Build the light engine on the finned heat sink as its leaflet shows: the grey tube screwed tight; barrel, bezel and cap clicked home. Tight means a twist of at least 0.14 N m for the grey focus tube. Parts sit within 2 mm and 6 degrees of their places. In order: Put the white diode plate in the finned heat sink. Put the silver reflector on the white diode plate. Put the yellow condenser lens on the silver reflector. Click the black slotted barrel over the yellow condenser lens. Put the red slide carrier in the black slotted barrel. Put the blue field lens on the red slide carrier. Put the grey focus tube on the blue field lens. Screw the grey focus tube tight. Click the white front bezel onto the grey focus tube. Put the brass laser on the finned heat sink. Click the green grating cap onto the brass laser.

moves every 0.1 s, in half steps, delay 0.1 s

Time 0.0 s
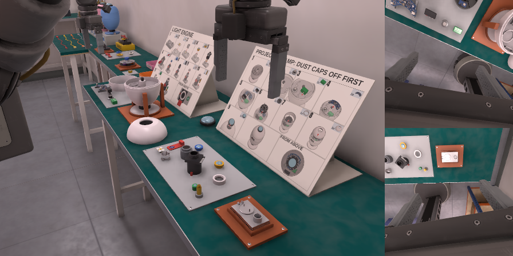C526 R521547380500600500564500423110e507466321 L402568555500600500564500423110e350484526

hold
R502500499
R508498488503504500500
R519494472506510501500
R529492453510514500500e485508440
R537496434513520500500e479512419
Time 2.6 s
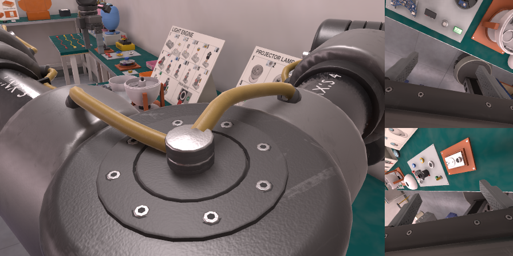C526 R530579358480577560525563427110e500526272 L402568555500600500564500423110e350484526

R498502504501500502500
R496508511504498502500
R492514522505496503500e509528511
R489520534509494505500
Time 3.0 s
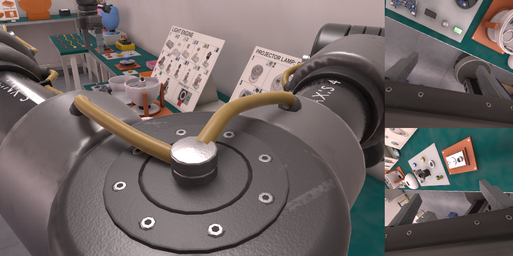C526 R529580360479576561525565428110e500527272 L402568555500600500564500423110e350484526

R484524547512492506500e513544520
R478530559513490507500e514552527 L500500500
R472528574515488506500e523554538
R465528590518482506500e530560553
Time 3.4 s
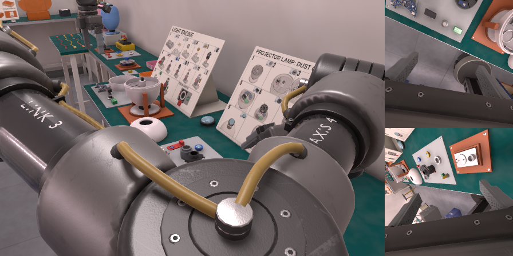C526 R525586370471570566526572435110e503536277 L403568555500600500564500423110e350484526

R456524605519478505500e533566566
R447520619519474505500e537562581
R438512630518470503500e542552597
R427504639518464501500e545544613
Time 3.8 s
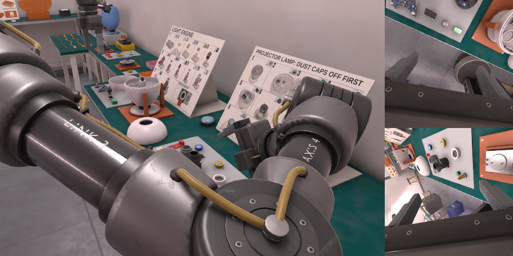C526 R515591392457559568533580450110e509549290 L403568555500600500564500423110e350484526

R415496643517460496500e546530627
R405488640515458493500e545512639
R397482634513454487500e542490648
R391480623509452482500e537470658
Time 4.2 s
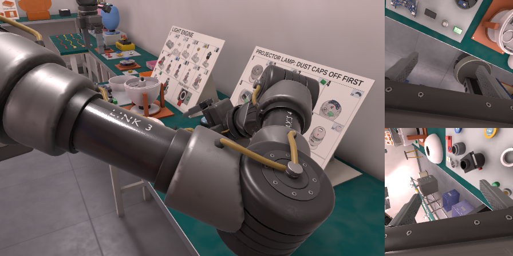C526 R497590421440553560546584471110e518555316 L403568555500600500564500423110e350484526

R388480610507450477500e528452662
R393484594506450472500e517434658
R399488579504450466500e504418656
R414496562500452462500e490404644
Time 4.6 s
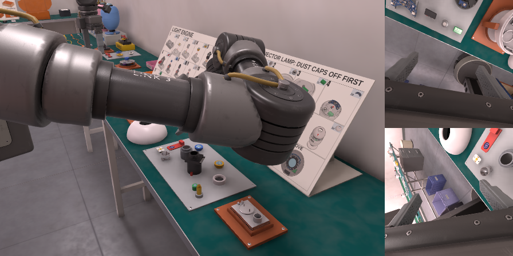C526 R474586442432562539566575496110e524547349 L402568555500600500564500423110e350484526

R428502548497454458500e477392637
R448508534496458457500e469388625
R466510525495462453500e454388612
R485510517495466453500e447394597
